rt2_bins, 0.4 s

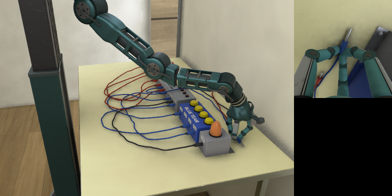R 591 -324 795, 0 1 -100, -98 18 0, 5, tips 0 -17 152, 7 4 149, -5 3 150. Base. Camera 60 -1118 1417, 19 87 -45, 98 -21 -1

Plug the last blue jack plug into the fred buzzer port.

0 128 128 131 128 128 128 239 128 128 128 128 128 128 128 128 128 128 128 128
